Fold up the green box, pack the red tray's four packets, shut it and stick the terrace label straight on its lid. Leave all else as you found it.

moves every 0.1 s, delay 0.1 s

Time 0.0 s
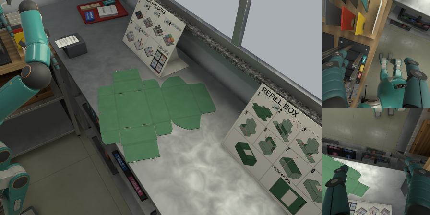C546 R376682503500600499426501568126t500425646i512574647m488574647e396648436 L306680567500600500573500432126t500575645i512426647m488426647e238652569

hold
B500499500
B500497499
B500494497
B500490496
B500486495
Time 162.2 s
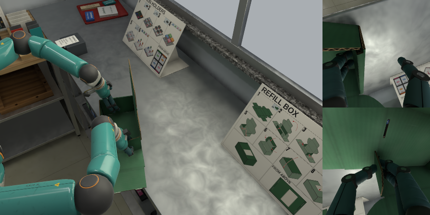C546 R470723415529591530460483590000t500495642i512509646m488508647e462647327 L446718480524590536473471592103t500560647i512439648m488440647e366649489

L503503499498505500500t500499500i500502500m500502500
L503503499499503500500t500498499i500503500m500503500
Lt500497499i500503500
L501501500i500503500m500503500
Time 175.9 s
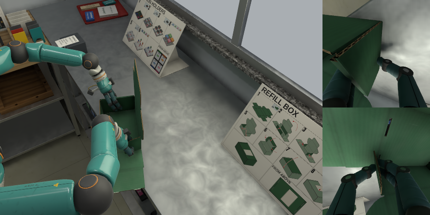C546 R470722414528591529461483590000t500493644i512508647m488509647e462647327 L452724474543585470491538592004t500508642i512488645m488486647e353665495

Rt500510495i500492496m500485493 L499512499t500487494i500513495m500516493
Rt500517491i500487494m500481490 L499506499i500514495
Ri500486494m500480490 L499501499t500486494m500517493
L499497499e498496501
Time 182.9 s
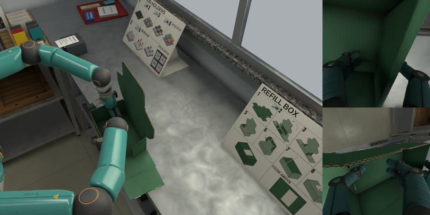C546 R454718417480588544463452579047t500467645i512531647m488531646e462649319 L448726462505599509447495585073t500545645i512455647m488456646e375656481

R511480477511507493500t500496500i500504500m500504500
R504478475512506494500t500496500i500504500m500504500
R499480475509505494500
R498487479504503493500 Li500481499
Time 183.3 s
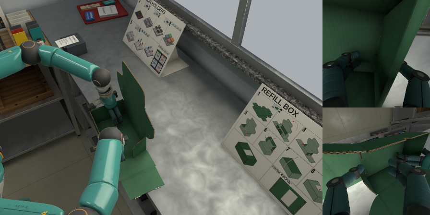C546 R459710407495584554465448578055t500463645i512535647m488535646e459644303 L448726462505599509447495585073t500545645i512454647m488456646e375656481

R499495484499502494500 Li500481500
R500500491
Li500482500
hold
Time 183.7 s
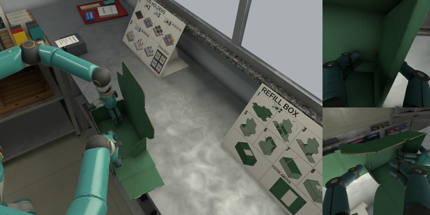C546 R458706400504582556464449578059t500461645i512537647m488537646e456641295 L448726462505599509447495585073t500545645i512454646m488456646e375656481

hold
Li500482500
R502501501
R503502501 Li500483500
hold
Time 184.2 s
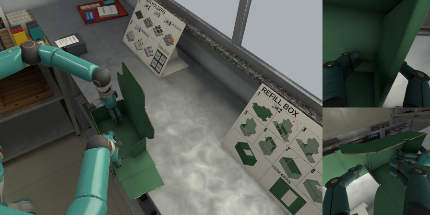C546 R458706400504583556464449578059t500461645i512537647m488537646e456641295 L448726462505599509447495585073t500545645i512454646m488456646e375656481

hold
hold
R501495496t500501500i500499500m500499500 L500513499503499503500
R501489491499501500500t500504500i500497500m500497500 L501513500502499505500i500484500
R501486485498507502500t500505500i500496500m500496500 L501514501501499507500
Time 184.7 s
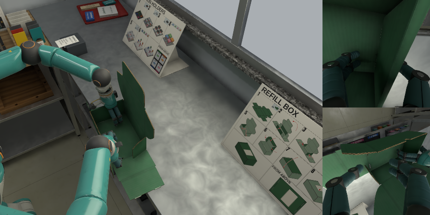C546 R458706400504583556464449578059t500461645i512537647m488537646e456641294 L448726462505600509447495585073t500545645i512454646m488456646e375656480

R501486482497514505500t500503500i500497500m500497500 L500513502501499507500
R502493481495523508500t500504500i500497500m500497500 L500513501501499507500
R501502482494532510500t500509498i500493499m500493499e497492497 L500513501501499506500i500486501
R500509484495537510500t500503500i500498500m500498500e500495503 Li500487501
